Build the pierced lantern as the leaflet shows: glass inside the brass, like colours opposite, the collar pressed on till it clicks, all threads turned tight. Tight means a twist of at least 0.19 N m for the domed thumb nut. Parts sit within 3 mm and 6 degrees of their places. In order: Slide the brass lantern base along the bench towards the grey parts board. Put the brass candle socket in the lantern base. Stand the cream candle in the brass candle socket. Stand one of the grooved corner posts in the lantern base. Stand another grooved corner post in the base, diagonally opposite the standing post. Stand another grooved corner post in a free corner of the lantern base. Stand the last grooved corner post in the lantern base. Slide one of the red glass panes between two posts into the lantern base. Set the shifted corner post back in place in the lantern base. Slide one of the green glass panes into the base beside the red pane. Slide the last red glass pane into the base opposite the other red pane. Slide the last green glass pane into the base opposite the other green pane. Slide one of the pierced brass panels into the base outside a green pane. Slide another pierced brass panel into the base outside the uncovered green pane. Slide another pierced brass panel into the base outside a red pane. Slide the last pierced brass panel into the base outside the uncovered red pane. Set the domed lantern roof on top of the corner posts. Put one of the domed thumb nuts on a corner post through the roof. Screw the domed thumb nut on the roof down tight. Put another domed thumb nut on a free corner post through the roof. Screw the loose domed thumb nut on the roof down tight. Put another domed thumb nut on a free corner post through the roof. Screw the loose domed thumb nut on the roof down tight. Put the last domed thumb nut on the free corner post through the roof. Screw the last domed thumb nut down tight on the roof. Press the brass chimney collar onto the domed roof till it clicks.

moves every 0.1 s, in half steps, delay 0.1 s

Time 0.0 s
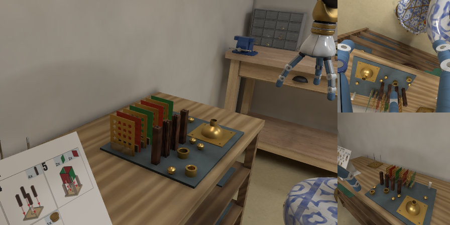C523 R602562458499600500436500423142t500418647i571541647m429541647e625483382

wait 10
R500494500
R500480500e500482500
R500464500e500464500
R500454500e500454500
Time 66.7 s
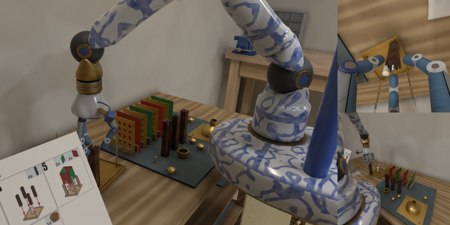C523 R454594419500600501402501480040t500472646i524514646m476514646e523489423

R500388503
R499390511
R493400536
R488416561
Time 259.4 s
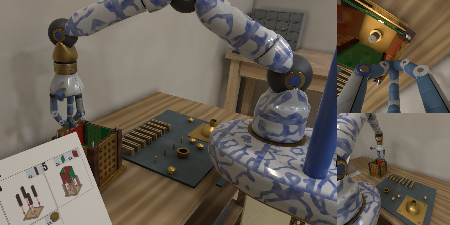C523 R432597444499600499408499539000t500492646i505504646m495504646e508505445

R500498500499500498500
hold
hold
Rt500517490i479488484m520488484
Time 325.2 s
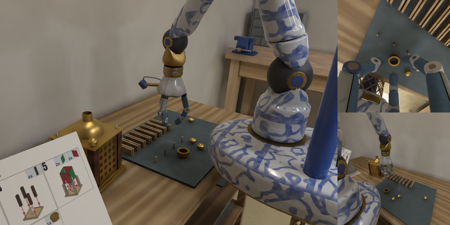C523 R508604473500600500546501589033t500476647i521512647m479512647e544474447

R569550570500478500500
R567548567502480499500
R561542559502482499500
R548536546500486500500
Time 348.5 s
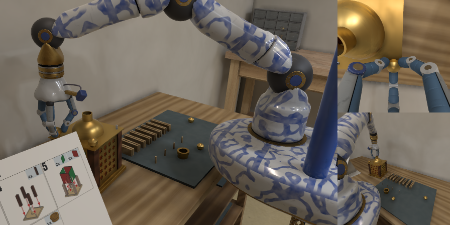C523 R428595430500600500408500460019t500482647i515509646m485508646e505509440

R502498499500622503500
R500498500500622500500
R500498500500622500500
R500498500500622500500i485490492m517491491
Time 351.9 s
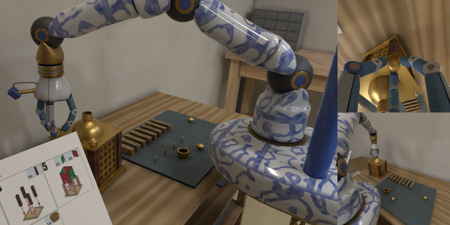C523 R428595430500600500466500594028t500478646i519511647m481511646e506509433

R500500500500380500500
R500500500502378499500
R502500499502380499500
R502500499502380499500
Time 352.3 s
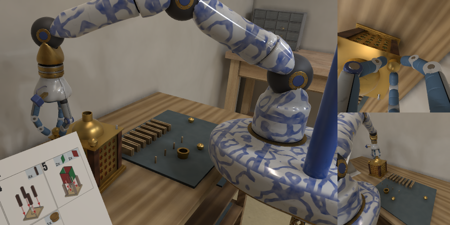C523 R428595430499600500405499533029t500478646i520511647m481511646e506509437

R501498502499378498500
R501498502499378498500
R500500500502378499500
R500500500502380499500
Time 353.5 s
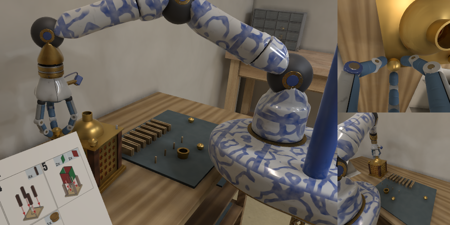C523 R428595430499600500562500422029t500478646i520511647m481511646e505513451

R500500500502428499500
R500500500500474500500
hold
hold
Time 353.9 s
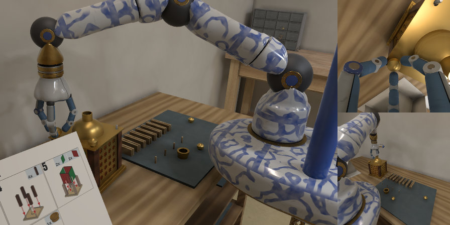C523 R428595430499600500594501465029t500478646i520511647m481511646e504514453

hold
R502498499500500500500
R502498499500506500500t500505500i495497499m504498500
R500500500500520500500
R501500502500550500500t500505500i495497500m504497500
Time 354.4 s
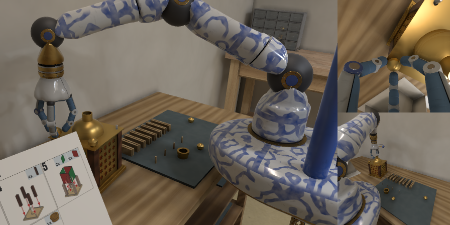C523 R428595429499600500592501462025t500480647i518510647m482511647e504514453

R500500500498586501500t500499500i500501500m504497500
R500498500498612501500t500503499i497499499m503498499
R500500500500620500500t500508496i490495495m508495495
R501500502500622500500t500514494i484491492m513492492
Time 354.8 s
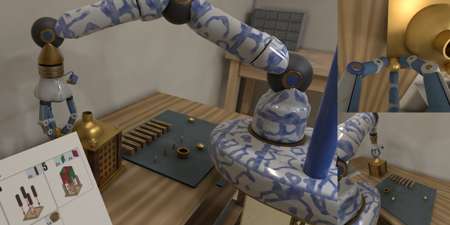C523 R428595430499600500550500413022t500481647i517509647m485510647e505512449

R500498500498622501500t500514494i484491491m515490491
R500498500498622501500
R502498499500622500500t500513494
R502496499500620500500
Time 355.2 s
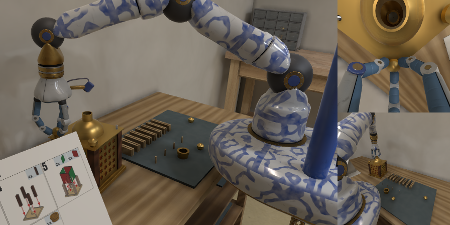C523 R428595430499600500463499407019t500482646i515509646m486509646e505510445

R502496499500622500500
R503496500498622501500
R502496499500620503500
R502496499500622500500
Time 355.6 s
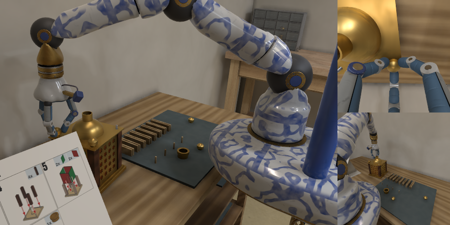C523 R428595430500600500408499460019t500482646i515509646m486509646e505509441

R502496499500622500500m514489491
R502496499498622501500
R502496499500622503500
R500496500501620502500
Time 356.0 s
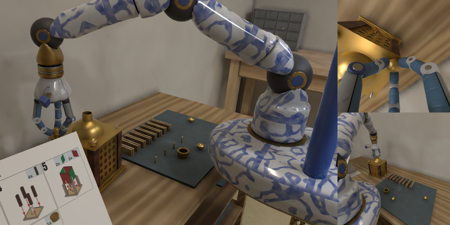C523 R428595430500600500412500547019t500483646i515509646m485509646e506509437

R500496500500620500500
R502496499498622501500
R502496499500622503500
R500496500501620502500
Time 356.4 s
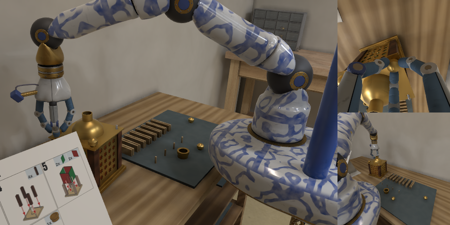C523 R428595430500600500493500600019t500483646i515509646m486509646e506509431

R500496500500620500500
R500496500498622501500
R500496500501622502500
R500496500501596502500
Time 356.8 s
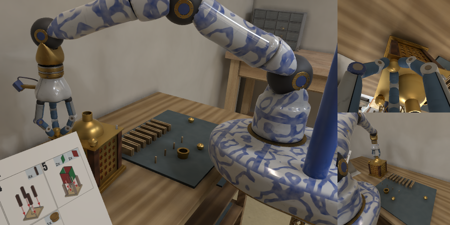C523 R428595430499600499573501568019t500483646i515509646m486509646e506510426

R500496500500548500500
R500496500500512500500
Rt500511495i488491493m511489493
Rt500509496i490492494m510490494
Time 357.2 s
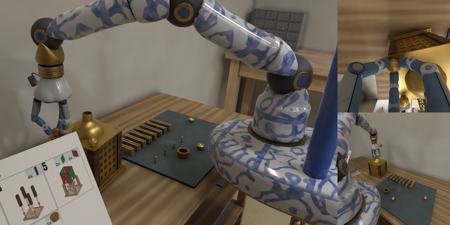C523 R428595430500600500591501541019t500483646i515509646m486509646e506511425

R500496500500492500500t500505498i494496497m505495497
R500496500500480500500t500501500i499500500m501500500
R500496500500450500500t500499500i500501500m500501500
R501498502500412500500t500499500i501500500m499501500
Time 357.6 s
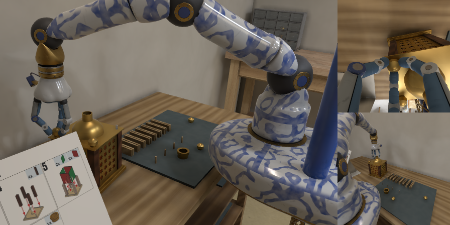C523 R428595430499600500586501551022t500482647i516511647m484510647e506510426

R501498502502388499500t500498499i502500499m499501499
R501500502502380499500t500497499i502500499m498501499
R502500499500378500500
R500500500499378498500t500499500
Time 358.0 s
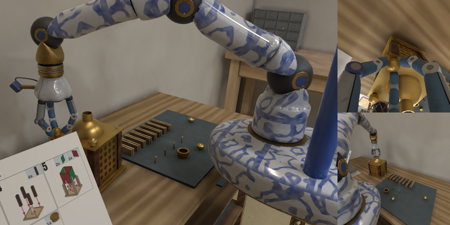C523 R428595430499600500522500598026t500479646i518511646m482511646e506509430

R500500500500380497500i501500500
R500500500502380499500m499500500
R500500500500378500500t500499500
R501500502500378500500
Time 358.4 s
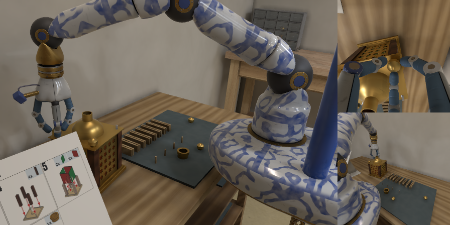C523 R428595430499600500438499578028t500478646i519511646m481511646e506509435

R500500500499378498500
R502498499500378497500i501500500
R500500500502380499500
R500500500500380500500
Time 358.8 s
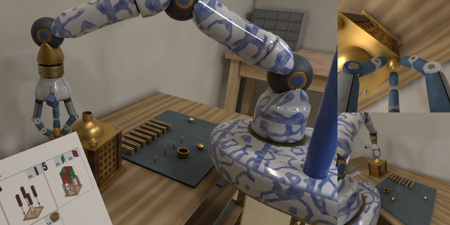C523 R428595430500600500400500500029t500477646i519511646m481511646e506509440

R500500500500378500500
R500500500502378499500
R500500500502378499500
R500500500500378497500
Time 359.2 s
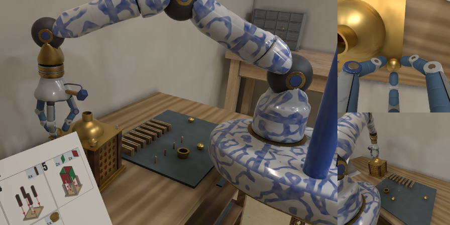C523 R428595430499600500438500422029t500477646i520511646m481511646e505510444

R501500502500380497500
R502500499500380500500
R502500499500378500500
R500498500500378500500
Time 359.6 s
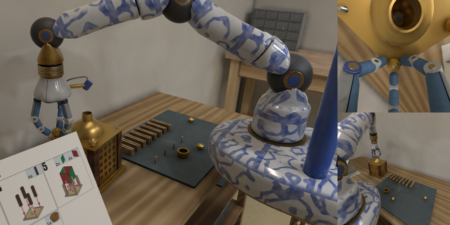C523 R428595430499600500522500402029t500477646i520511646m481511646e505512449

R500500500502380499500
R500500500502378499500
R500500500500406500500
R500500500500454500500
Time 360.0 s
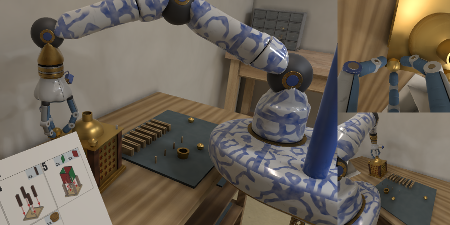C523 R428595429500600500589500455029t500477646i520511646m481511646e504514452

R500498500
hold
hold
hold
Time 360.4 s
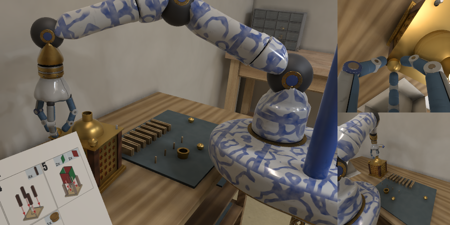C523 R428595430499600500594501465029t500477646i520511646m481511646e504514452

hold
R502502499
hold
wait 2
R500500500500512500500t500504500i496498500m503498500
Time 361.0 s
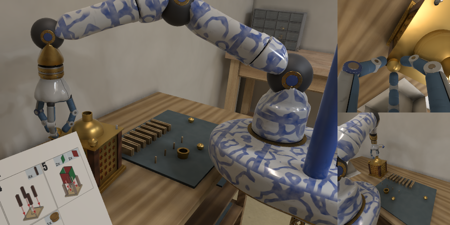C523 R428595429499600500594501465029t500477646i520511646m481511646e504514452

R500500500498532501500
R500498500498568501500t500504500m503498500e500498497
R500498500500602500500t500499500i500501500m503498500
R500500500500618500500m503498500
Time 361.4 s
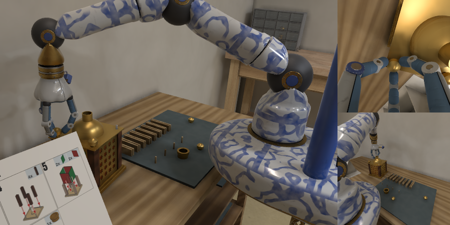C523 R428595430499600500567500426023t500480647i517510647m484510646e504513451

R500500500498622501500t500502499i497499499m501499499
R501500502498620501500t500508497i491494496m507496496
R501498502500620500500t500513495i485491493m513492493
R500498500500622500500t500513495i484492492m515490491
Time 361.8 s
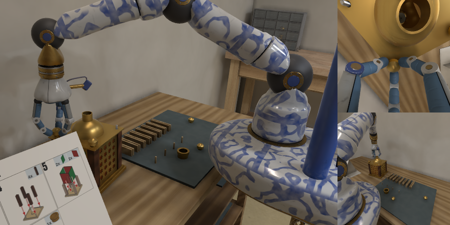C523 R428595430499600500485500401020t500481646i515508646m486510646e505511447

R500498500500622500500i485493492
R501498502498622501500
R502498499498622501500m514489491
R503498500500622500500
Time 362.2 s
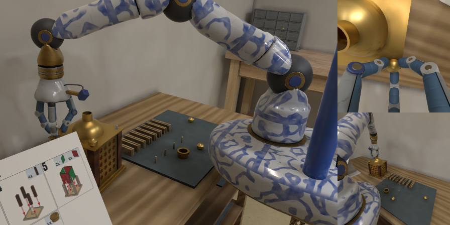C523 R428596430499600500413499451019t500482646i515509646m486510646e505510442

R502498499500620500500
R502498499500620500500
R502498499500622503500
R500498500500622503500
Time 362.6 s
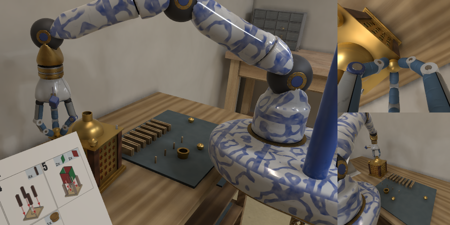C523 R428596430499600500407499537019t500482646i515509646m485509646e506509437

R500498500498620501500
R500498500500622500500
R502498499500614500500i485494492
R502498499501572502500
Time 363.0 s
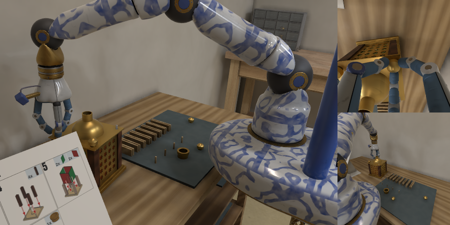C523 R428596430500600500469500595019t500482646i515509646m485509646e506510433

R500496500501526502500
R500498500500504500500
hold
R500498500500498500500t500508496i489495494m510492494
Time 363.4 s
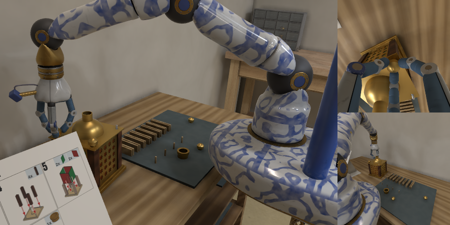C523 R428596430500600500480500598019t500482646i514509646m485509646e506510432

R500498500500486500500t500503498i496498498m504497498
R500498500500468500500t500499500i501500500m499500500
R502498499500432500500t500499500i501500500m499501500
R502498499500398500500t500498500i502500500m499501500
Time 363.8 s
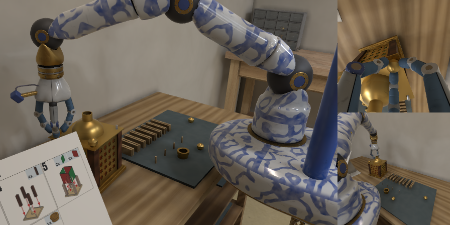C523 R428595430500600500455500589023t500480646i516511646m483510646e506509433

R500498500500382500500i502500500
R500500500500378500500
R500500500502378499500
R500500500502380499500t500499500m499500500
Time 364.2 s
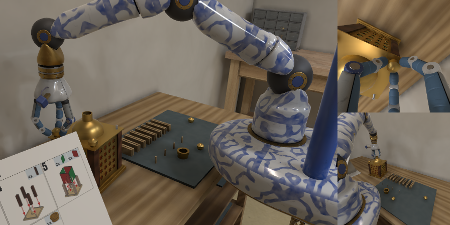C523 R428595430499600500402499522025t500479646i517511646m482511646e506509438

R500500500500380497500
R501500502500378497500i501501500
R500500500500378500500
R502500499500380500500i502500500m499501500
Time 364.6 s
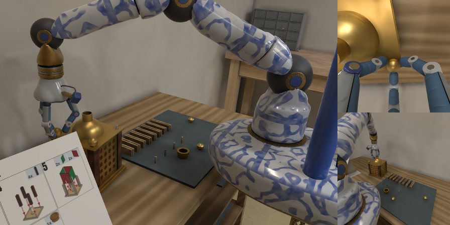C523 R428595430499600500422499438027t500478646i518511646m482511646e505510443

R502498499500380500500t500499500
R500500500502378499500
R500500500502378499500m499500500
R501500502502380499500
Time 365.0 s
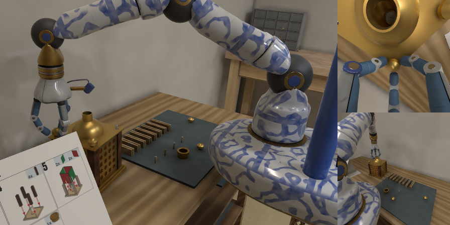C523 R428595430499600500500500400029t500477646i520511646m481512646e505511447

R500500500500378500500
R500500500500378500500
R500500500502378499500
R502498499502388499500
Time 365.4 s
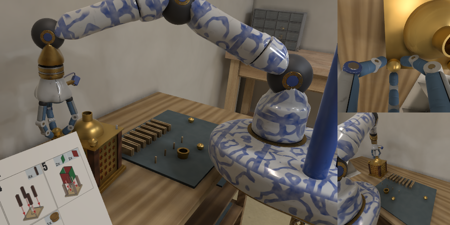C523 R428595430499600500571501429029t500477646i520511646m480511646e505513451

R500500500500430500500
R500500500500472500500
hold
hold
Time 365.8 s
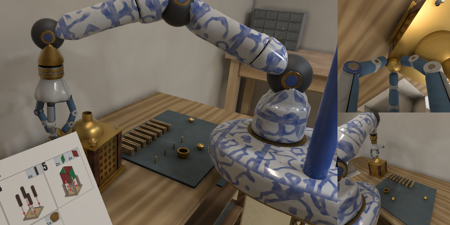C523 R428596429499600500594501466029t500477646i520511646m480511646e504514453

R500498500500514500500t500502500i498499500m502499500
R500498500500534500500t500504500i496498500m504498500
R500500500500570500500m504498500
R500500500498602501500t500504500i496498500m504498500
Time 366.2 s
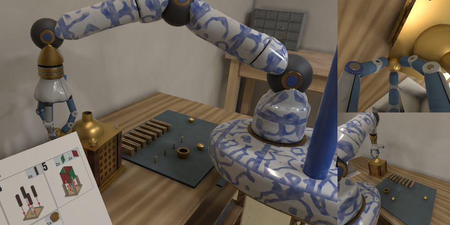C523 R428595430500600500581500442024t500480646i518510647m483510646e504514451

R500500500498618501500t500499500i500501500m504498500
R503500500500622500500m504497500
R500498500500622500500t500504499i494497498m504497498
R501498502500620500500t500513495i485491493m512491493
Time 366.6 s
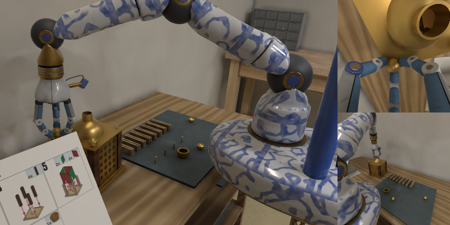C523 R428595429500600500507500400022t500479647i516510646m486509647e505512447

R501500502498620501500t500519491i479488487m519487486e501494489
R501498502498622501500t500519490i479487486m521486485
R501498502500622500500t500518491
R500498500500622500500i480487487
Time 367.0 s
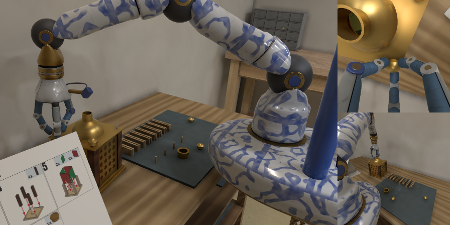C523 R428596430500600500426499432018t500482646i514509646m486509646e505510444

R502496499500622500500
R503496500501618502500m520486486
R502498499501602502500
R503496500498586501500
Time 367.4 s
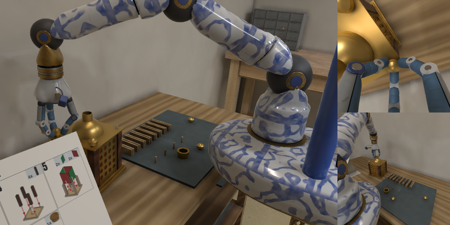C523 R427596430499600500400499510018t500482646i514509646m486509646e505510439

R502496499498578501500
R502498499500576500500
R502496499500576500500m520485486
R502496499500574500500
